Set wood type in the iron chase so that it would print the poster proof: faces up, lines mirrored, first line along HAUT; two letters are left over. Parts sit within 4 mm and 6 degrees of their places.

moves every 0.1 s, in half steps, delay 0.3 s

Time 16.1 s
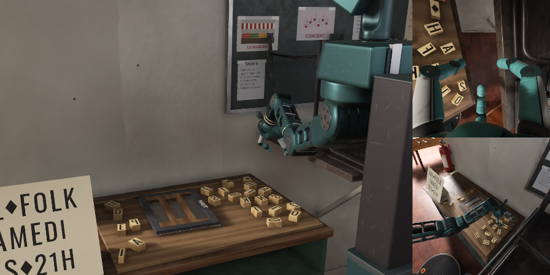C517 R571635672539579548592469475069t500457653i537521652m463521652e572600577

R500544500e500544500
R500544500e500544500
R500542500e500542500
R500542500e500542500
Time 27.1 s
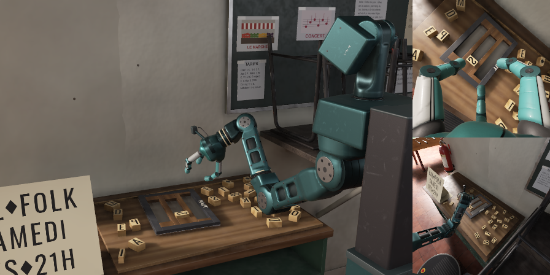C517 R493637620454580539581519556069t500457653i537521653m463521652e552641565

hold
hold
B499500501
B492500511
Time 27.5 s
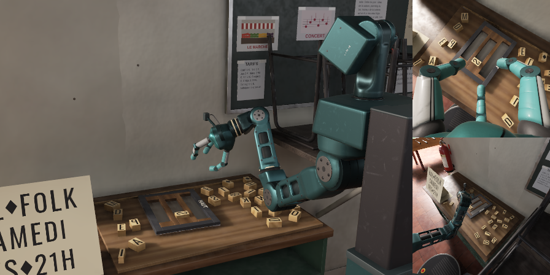C517 R497628618447577536580531551069t500457653i537521653m463521652e556640567

B480500528
R500496494 B468499545
R499494489 B462498554
B462498554
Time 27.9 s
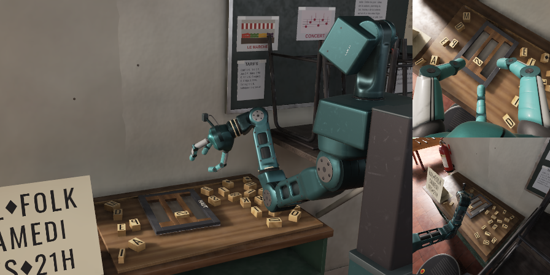C517 R496628616447577535580531552069t500457653i537521653m463521652e555640566

R501500499 B469499542
B481499525
R500504510 B497500512
B514500513
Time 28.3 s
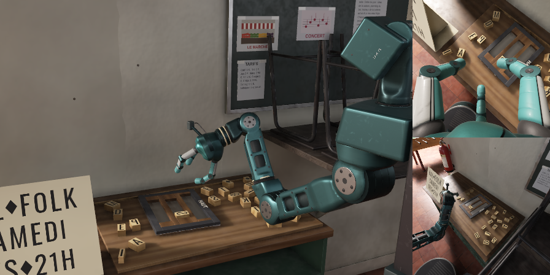C517 R484627583442577527570530565069t500457653i537521653m463521652e551640547

B530500526
B543501541
R492506503 B552502552
B555503554
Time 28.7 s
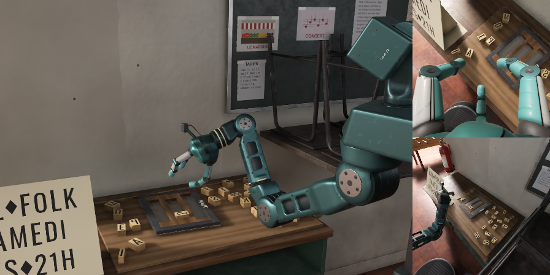C517 R481627578440577524567531568069t500457653i537521653m463521652e548640542

B552502550
R501498497 B542501540
B529501528
B514500514
